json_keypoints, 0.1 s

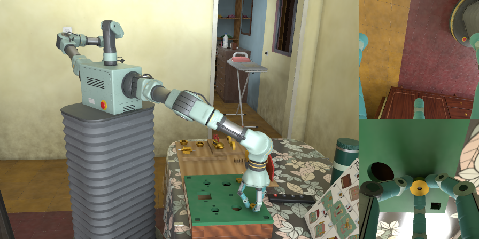R 35 -813 95, 0 0 -100, 33 -94 0, 20, tips 0 -18 146, 16 9 147, -15 10 146. L 361 501 339, 0 0 -100, 0 -100 0, 142, tips 0 82 147, 71 -41 147, -71 -41 147. Base. Camera -886 -1298 737, 70 65 -30, 68 -73 1
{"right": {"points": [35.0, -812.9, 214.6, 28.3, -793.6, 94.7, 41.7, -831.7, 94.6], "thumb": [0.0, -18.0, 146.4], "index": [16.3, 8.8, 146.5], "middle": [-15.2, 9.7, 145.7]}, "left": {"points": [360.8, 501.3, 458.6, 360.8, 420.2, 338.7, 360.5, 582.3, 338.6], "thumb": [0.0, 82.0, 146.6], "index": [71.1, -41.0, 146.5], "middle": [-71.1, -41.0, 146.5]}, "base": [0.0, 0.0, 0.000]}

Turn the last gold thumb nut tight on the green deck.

{"right": {"points": [35.8, -811.8, 215.1, 28.4, -800.6, 95.0, 43.2, -824.4, 95.1], "thumb": [0.0, -18.6, 146.9], "index": [16.3, 9.3, 146.5], "middle": [-15.4, 10.1, 145.8]}, "left": {"points": [360.9, 501.6, 458.5, 360.8, 420.3, 338.6, 360.6, 582.4, 338.4]}}
